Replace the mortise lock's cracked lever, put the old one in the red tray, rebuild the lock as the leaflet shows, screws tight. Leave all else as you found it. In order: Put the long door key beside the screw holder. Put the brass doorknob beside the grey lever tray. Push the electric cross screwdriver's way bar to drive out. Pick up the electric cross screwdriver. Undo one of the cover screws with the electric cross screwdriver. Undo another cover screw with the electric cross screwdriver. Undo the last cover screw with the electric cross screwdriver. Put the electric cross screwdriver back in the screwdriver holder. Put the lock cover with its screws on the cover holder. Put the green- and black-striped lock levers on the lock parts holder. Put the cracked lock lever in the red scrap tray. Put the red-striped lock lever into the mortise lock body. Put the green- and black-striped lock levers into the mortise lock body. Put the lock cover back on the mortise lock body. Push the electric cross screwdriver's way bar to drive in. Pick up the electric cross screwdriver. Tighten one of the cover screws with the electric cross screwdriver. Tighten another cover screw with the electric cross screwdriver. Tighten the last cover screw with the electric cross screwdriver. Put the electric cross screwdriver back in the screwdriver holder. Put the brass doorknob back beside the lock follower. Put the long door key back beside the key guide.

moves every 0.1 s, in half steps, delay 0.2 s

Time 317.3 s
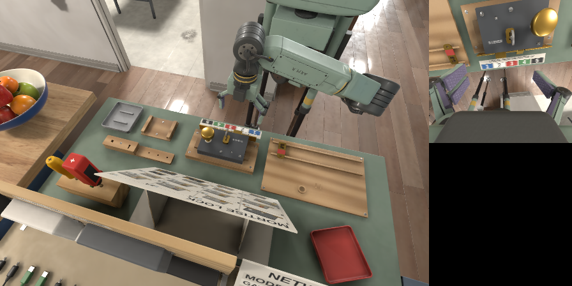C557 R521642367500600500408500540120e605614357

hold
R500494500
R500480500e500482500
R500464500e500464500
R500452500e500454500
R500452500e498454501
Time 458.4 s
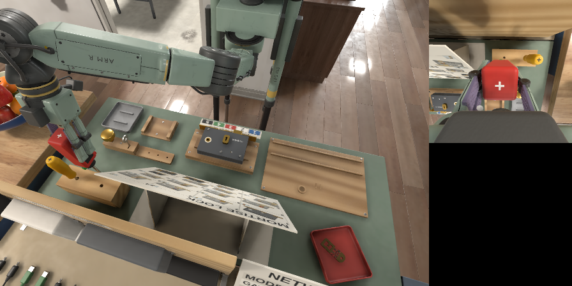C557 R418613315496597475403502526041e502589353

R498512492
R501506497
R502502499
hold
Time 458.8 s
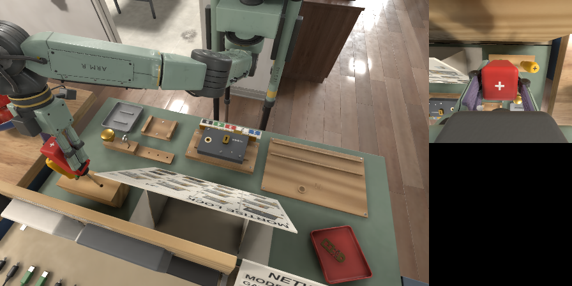C557 R415616312495596474403502526041e498591354

hold
hold
hold
R499506503500502500500
R500516504
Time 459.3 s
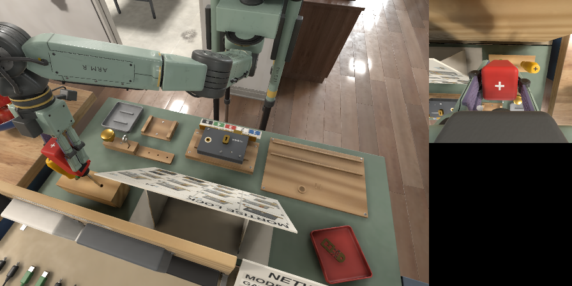C557 R415616312495596474403502526041e498591353

R501526502
R500534500
R500546500
R500554500498500501500
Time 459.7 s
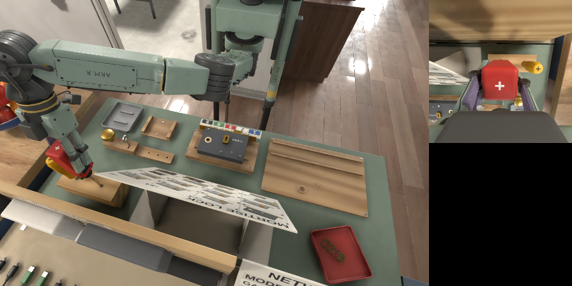C557 R415621313495596474404502527041e500593352

R499548498
R501536497
R501522497
R500510500
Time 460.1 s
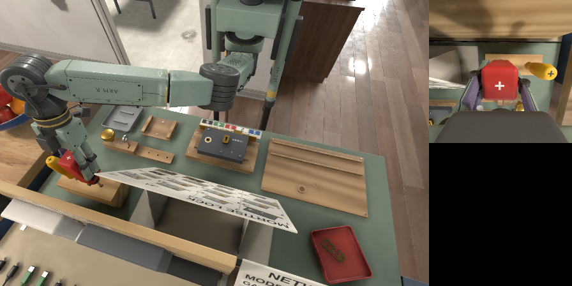C557 R415632312495596474404502527041e503597349

hold
hold
hold
R499500498498500501528
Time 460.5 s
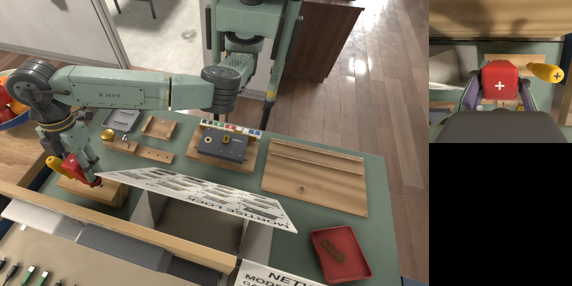C557 R415634313495596474404502527041e503599348

hold
hold
hold
hold
hold
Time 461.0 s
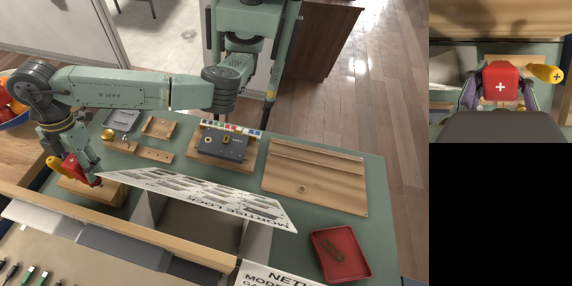C557 R415634312495596473404502527054e504599348

R501500502
R505500513503500501500
R509500529504500500500
R515498553506500499500
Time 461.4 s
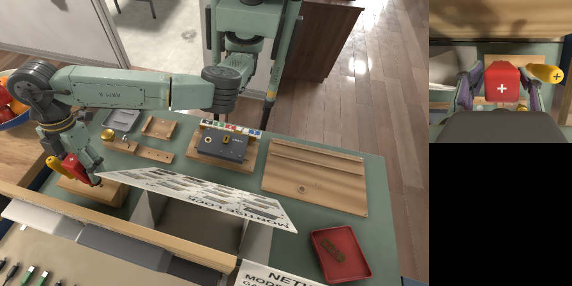C557 R415634312494596473404502527069e504598348

R517500573508500498500
R507508587512500498500
R494518592516500496500
R480528593518502495500
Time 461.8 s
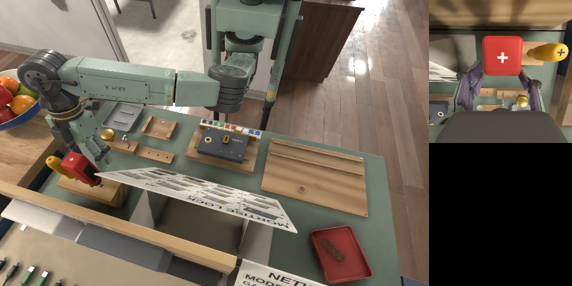C557 R418634325495597478404501527069e508597347

R468534588518500495500
R464538584518500495500
R465538581516500496500
R472536565514500497500
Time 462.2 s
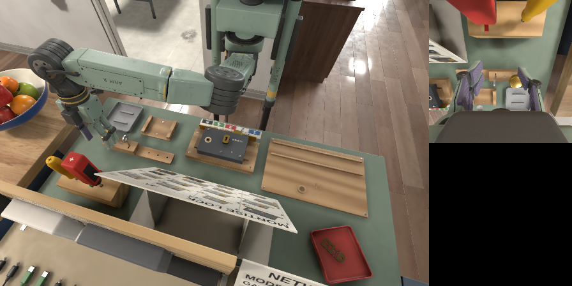C557 R415639342497599488404501527069e504599347

R479532548510500497500
R488530527506500499500
R495526512
R499516503
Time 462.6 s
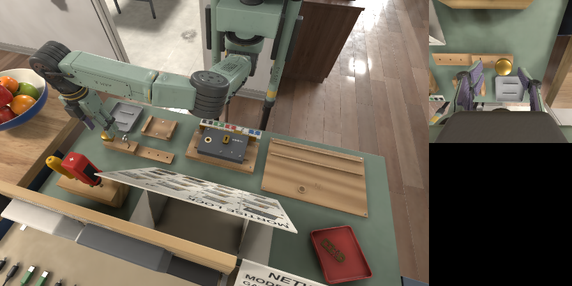C557 R408648358501600498404501527069e495604348

R500508500
R500502500
hold
R500500500
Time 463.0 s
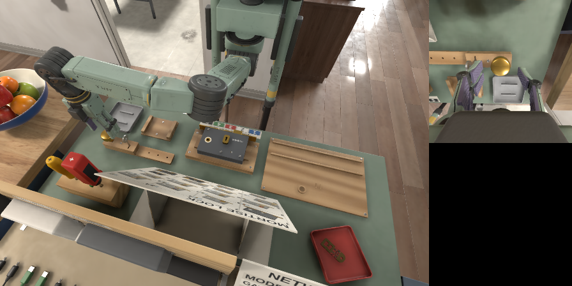C557 R407651358500600499404500527069e495605347

hold
R500502500500500500488
R500516500
R500530500
R500536500
R500532500
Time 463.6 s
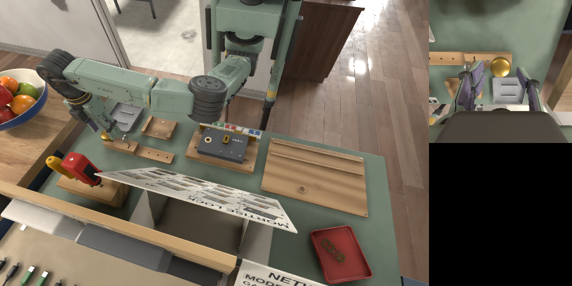C557 R407653358500600499404500527061e495606347

R500520500
R500510500
hold
hold
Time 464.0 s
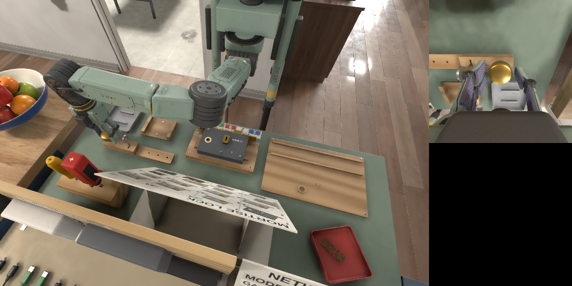C557 R407659358500600499404500527057e496609346

R500500500500500500481
hold
hold
hold
hold
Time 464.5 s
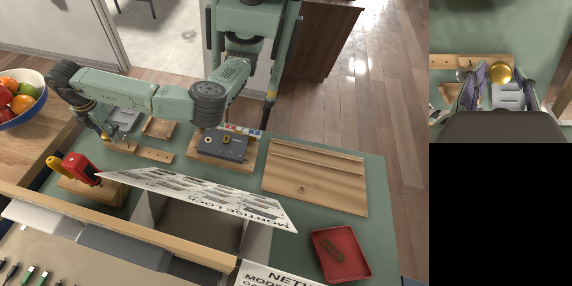C557 R407659358500600499404500527049e496609346

hold
hold
R500500500500500500494
hold
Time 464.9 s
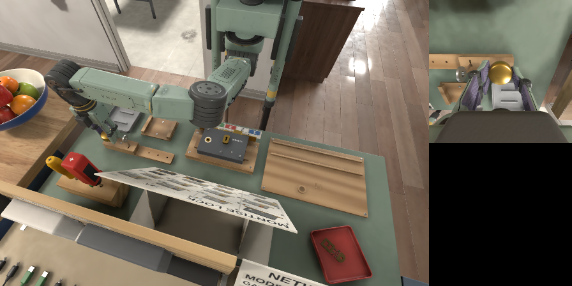C557 R407659358500600499404500527043e496609346

hold
hold
hold
R500482500
R502464499
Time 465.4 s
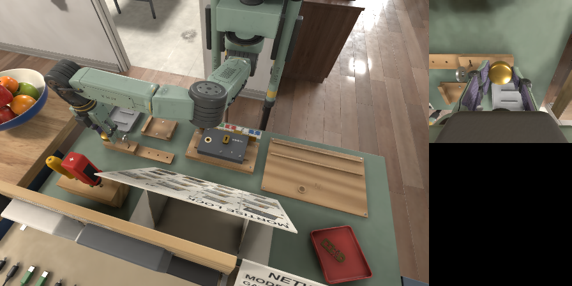C557 R407659358500600499404500527042e496609346

R505446502
R516440505
R541450512
R565468519
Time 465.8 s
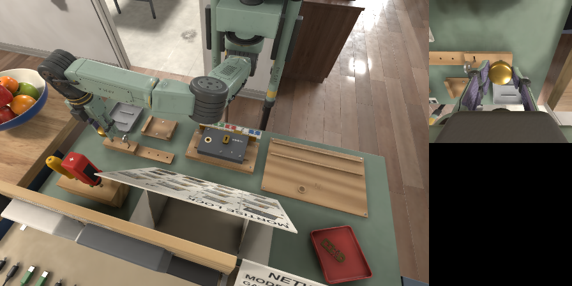C557 R408651359500600499404500527042e496606347

R588480518
R602484515
R608488505
R610492497
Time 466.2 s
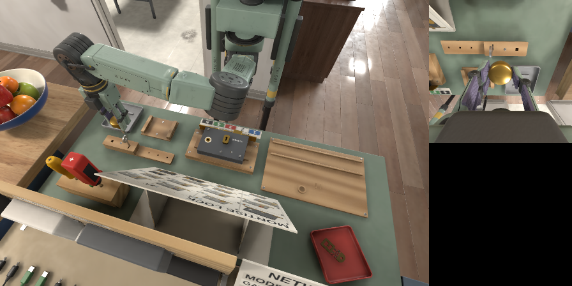C557 R423644362499600498404500527042e508602345

R609496491504500498500
R610496488
R611494487
R609494486
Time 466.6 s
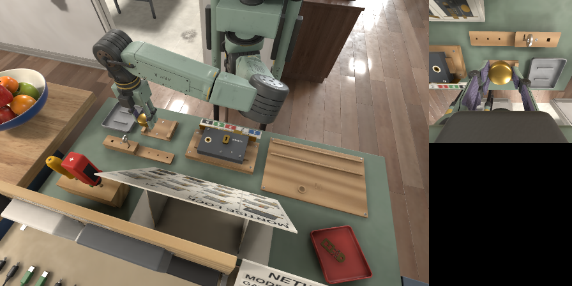C557 R450642361499600499404500527042e536603343

R609494486
R607494487e607502537
R609496486e614490554
R603496489e607488562
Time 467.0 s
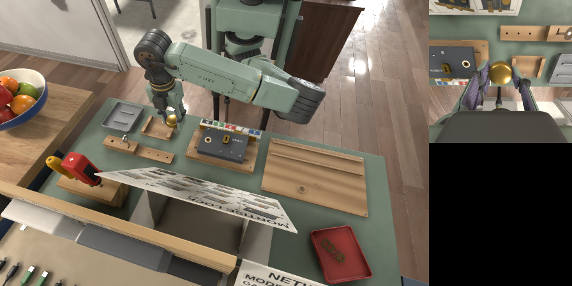C557 R470641359499600499404500527042e553607346

R586500491e590490560
R566506491e563500545
R537518496
R514526497
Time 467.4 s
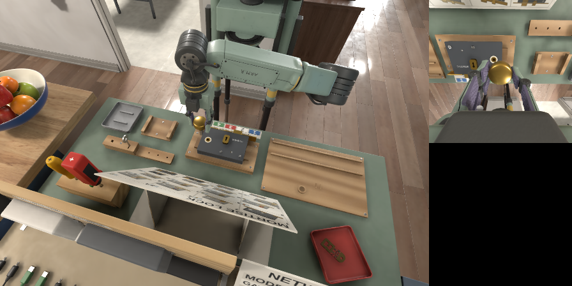C557 R491641356500600499404500527042e576605358

R504522498
R502510499
hold
R500500500
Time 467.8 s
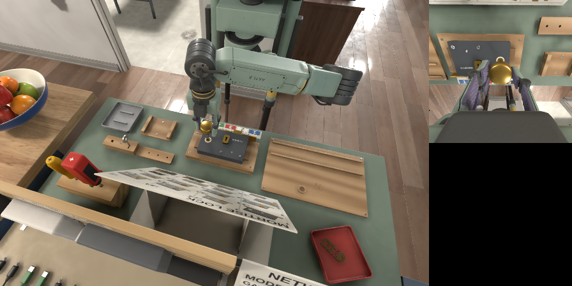C557 R494645356500600500404500527042e581608361

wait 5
R501506502
R501514502
R500524500
R500528500
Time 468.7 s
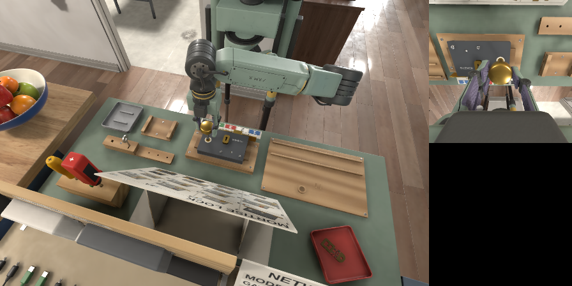C557 R494646356500600500404500527042e581608361

R500526500
R500524500
R500516500
R500508500
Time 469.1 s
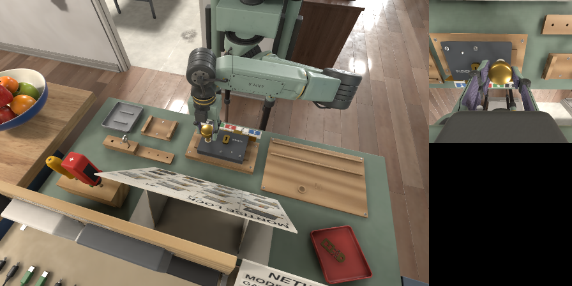C557 R494652356500600500404500527042e582611360

hold
hold
hold
R500500500500500500511
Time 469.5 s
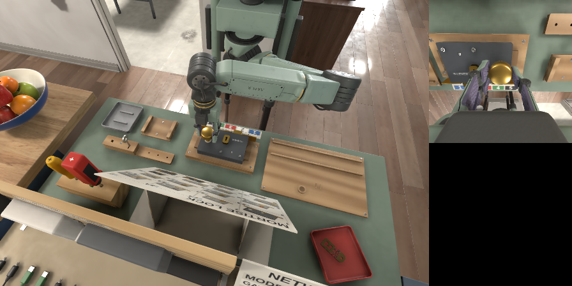C557 R494654356500600500404500527042e582612360

hold
hold
hold
hold
hold
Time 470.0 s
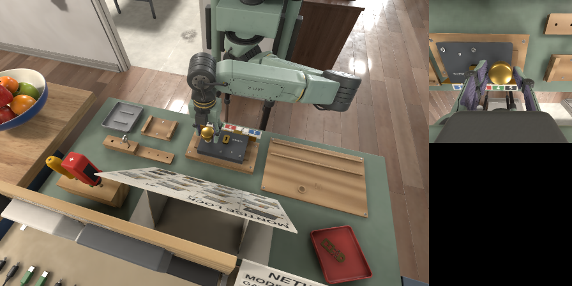C557 R494654356500600500404500527054e582612360

R500492500
R500478500
R498460501
R494446501
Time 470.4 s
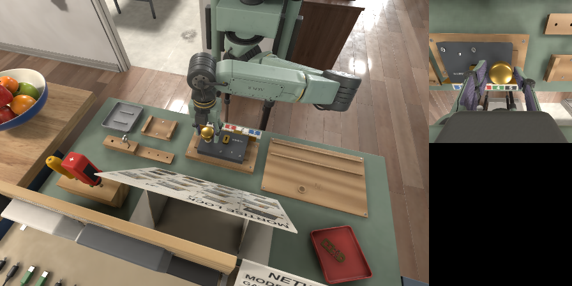C557 R494653356500600500404500527054e582612360

R477450499500500500476
R453470498502500499500e455464481
R430486497e436464471
R411496496502500499500e418468463
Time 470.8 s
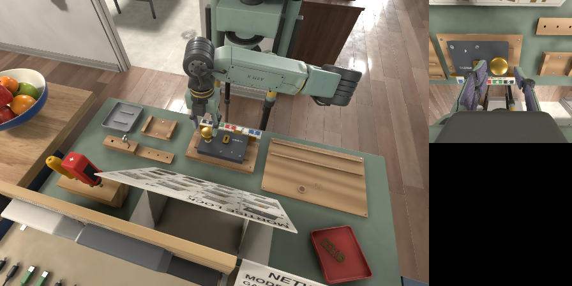C557 R492643356500600499404500527052e579607360

R400500496e405474461
R395502496503500501500e401478465
R394502494
R394502494501500502500
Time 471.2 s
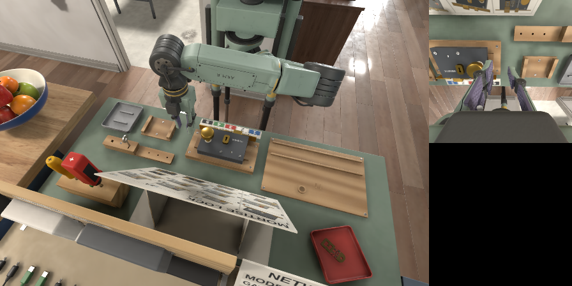C557 R471642355501600501404501527030e556598350

R395502496
R395502496500500500500e391520475
R397502495503500501500e391528480
R400502496e398516492
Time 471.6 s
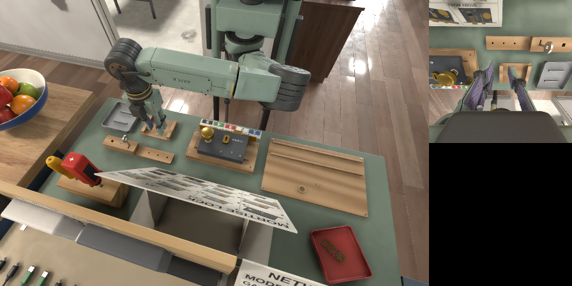C557 R451642354501600503404501527030e539596347

R411504496e414506501
R430510497e434506504
R455520497500500500500e460510502
R480526497
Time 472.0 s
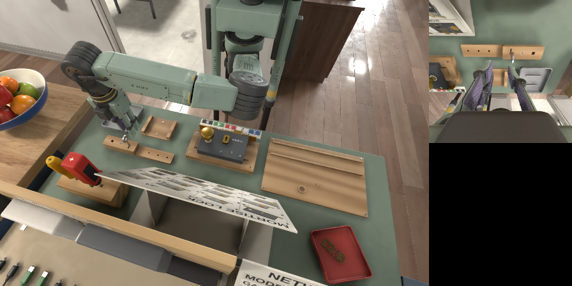C557 R430642353502600505404501527030e517600344

R495524498
R499516498
hold
R500502500
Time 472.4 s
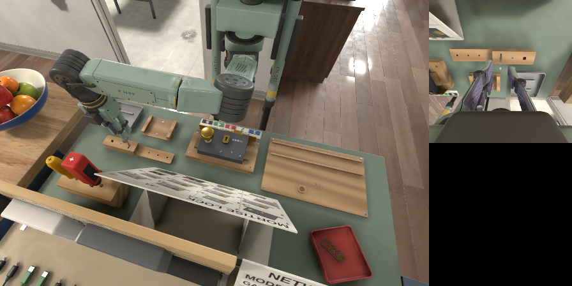C557 R424647353503600505404501527030e511602344

hold
hold
hold
R501512502496500502488
R500524504495500503500
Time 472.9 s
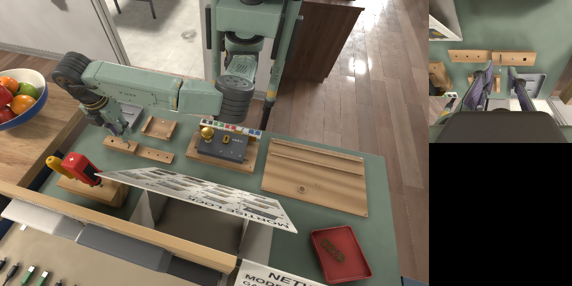C557 R424648353502600505404501527030e511603344

R501534506494500501500
R502536504492500502500
R501530502
R500522500
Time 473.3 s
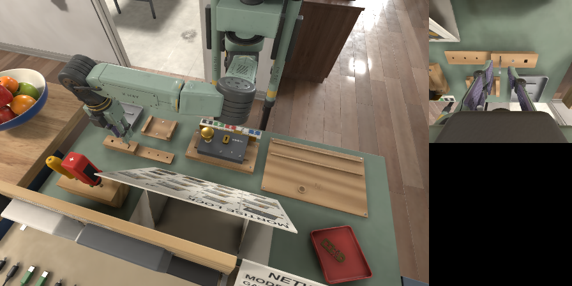C557 R424653354501600501404501527030e513604343

R500514500
R500506500
R500502500
R500502500500500500482
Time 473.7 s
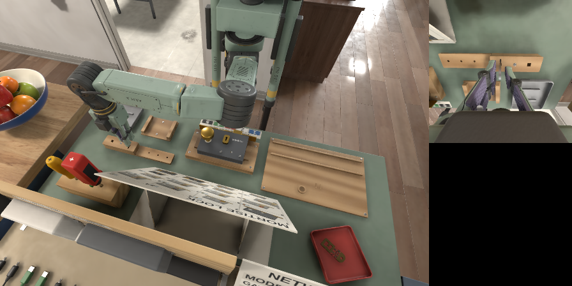C557 R424657354500600499404500527018e513606343

hold
hold
hold
hold
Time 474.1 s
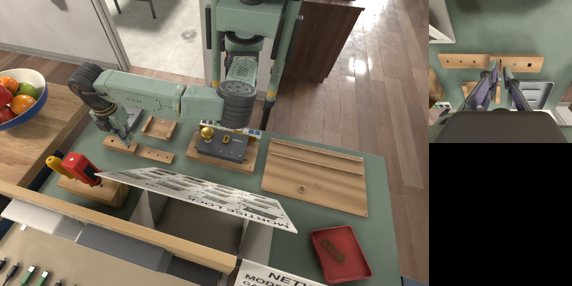C557 R424658354500600499404500527004e513606342

hold
hold
hold
hold
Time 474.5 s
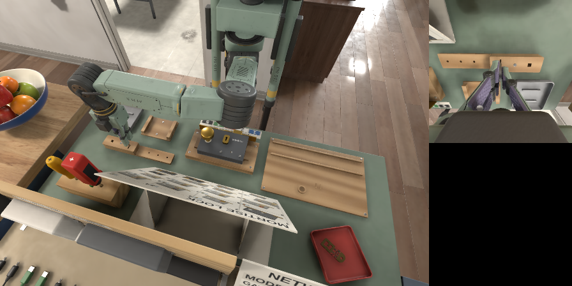C557 R424658354500600500404500527004e513606342

hold
R500482500
R500462500
R503438501
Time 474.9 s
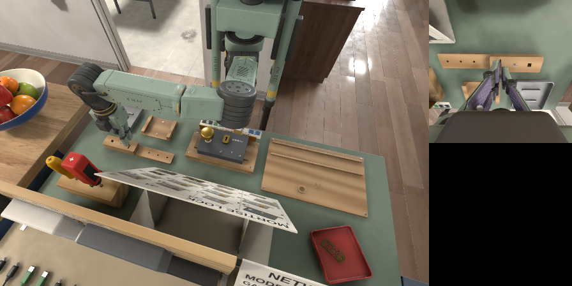C557 R424658354500600500404500527003e513606342

R508426502
R526432502
R548452501
R576470502
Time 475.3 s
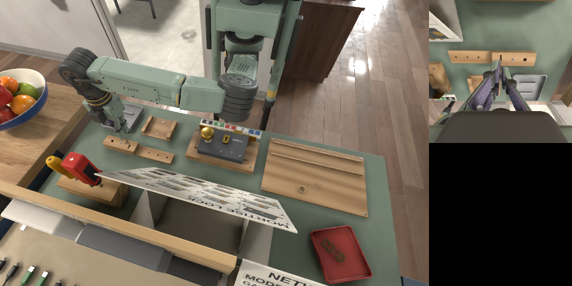C557 R425644354500600499404500527003e515599345

R597480502
R607484503
R609484504
R608484505e600502516
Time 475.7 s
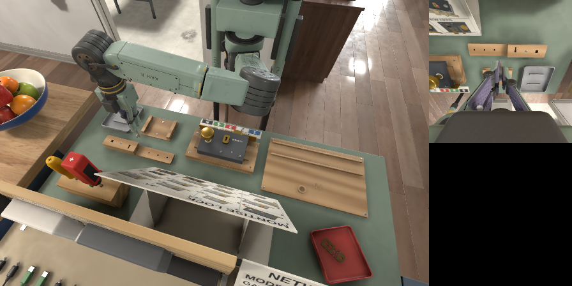C557 R440638354499600499404500527003e528597345

R608484502e601506522
R611484503e600514525
R608484502e595520528
R608484502e595518537
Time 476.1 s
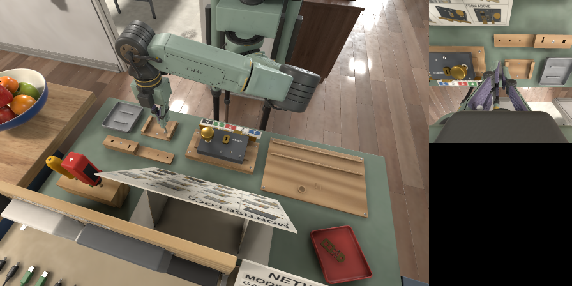C557 R464634355499600499404500527003e550598348

R609482504e602500558
R608482505e599496569
R605484504e593492579
R592494502e579504569
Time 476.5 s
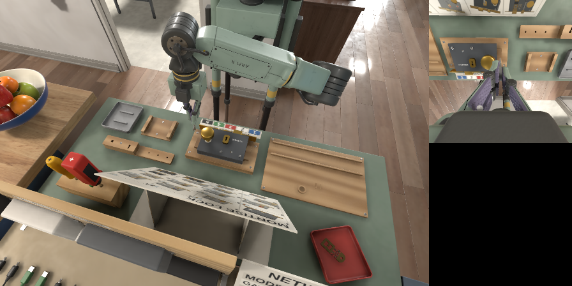C557 R490630356499600499404500527003e577601361

R574508503e563506561
R547534499e547504552
R527556499e533514532
R509554500e518522508
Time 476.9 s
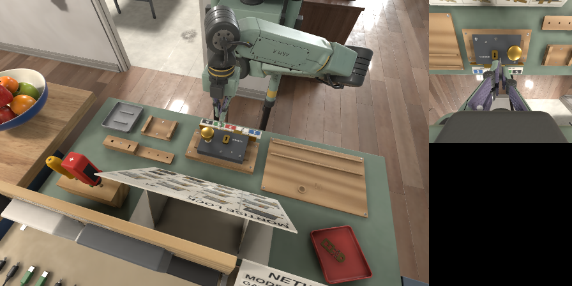C557 R507630357500600499404500527003e589602372

R503542501e509522500
R500526500e506514499
R500512500e503504501
hold
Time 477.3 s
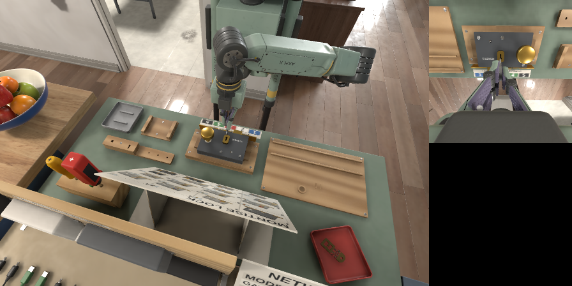C557 R510641357500600499404501527003e594606376

hold
R500500500
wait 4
R497506499
R496512497
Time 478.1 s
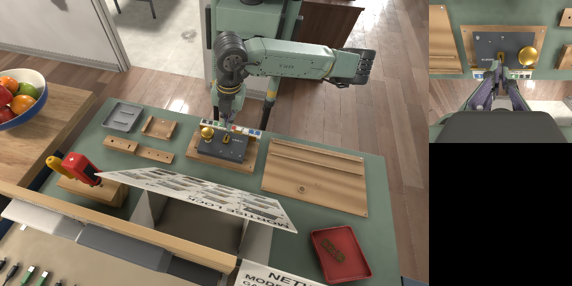C557 R510642357500600499404500527003e594606376

R498518496
R500522500
R501530502
R500534500
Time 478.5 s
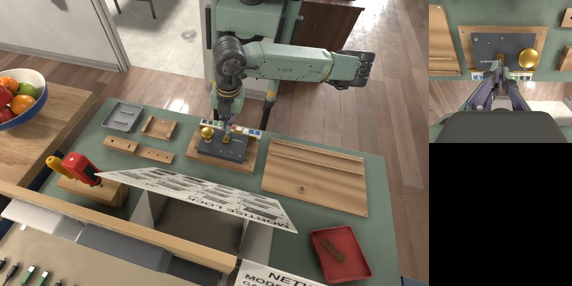C557 R510645356500600500404500527003e594607376

R500528500
R500520500
R500512500
R500508500
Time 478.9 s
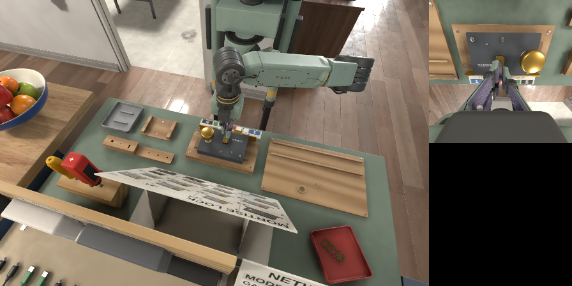C557 R510651356500600499404500527003e595610375

hold
hold
hold
R500500500500500500510
hold
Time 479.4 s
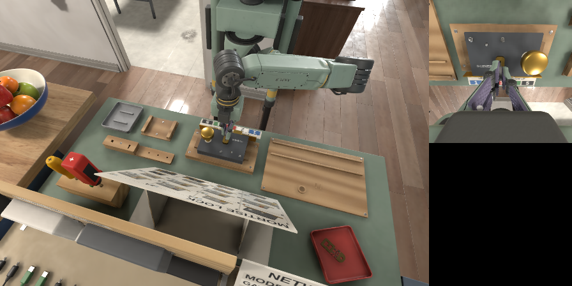C557 R510653356500600499404500527003e596611375

hold
hold
hold
hold
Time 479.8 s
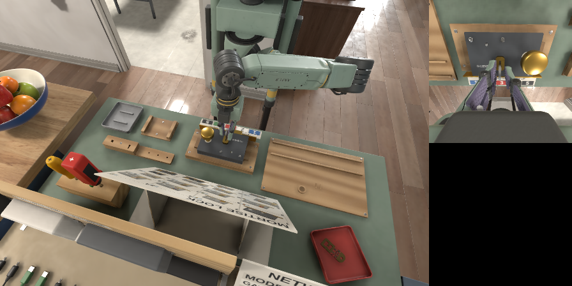C557 R510653356500600499404500527016e596611375

R500492500
R500480500
R501460502500500500540
R502436508500500500540e493468508
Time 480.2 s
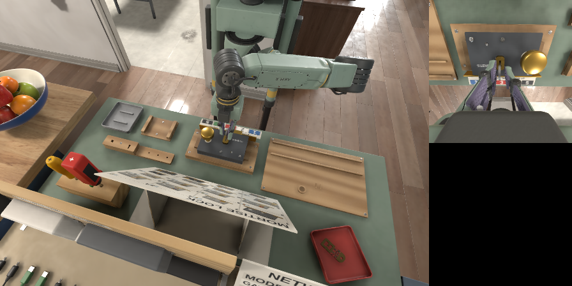C557 R510652356500600499404500527016e596611375

R505424522500500500540e498462517
R512428543500500500540e504466528
R517438557502500499540e508472532
R519444560502500499540e511476533
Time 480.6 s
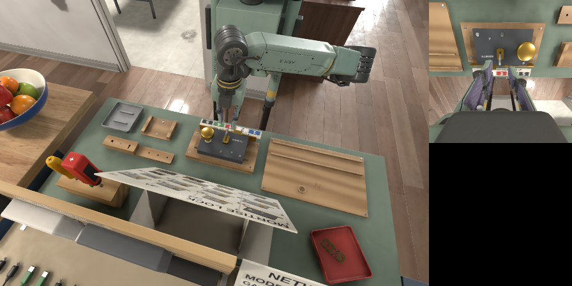C557 R510638360500600499404500527035e595605377

R513458550502500499536e509482525
R509472534e505488518
R506484519
R503490510
